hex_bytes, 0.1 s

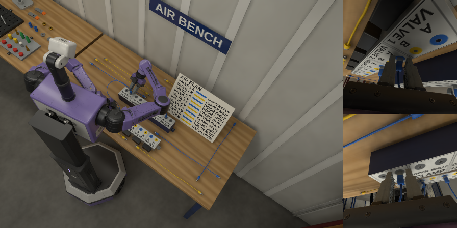R -98 1565 1016, -40 83 -39, 70 0 -71, 26. L -174 1596 854, 59 81 -6, 9 0 100, 21. Base. Camera 1657, 9 87 48, 99 -11 0

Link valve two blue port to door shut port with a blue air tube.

800800800800800800BA1800800800800800800BA1800800800
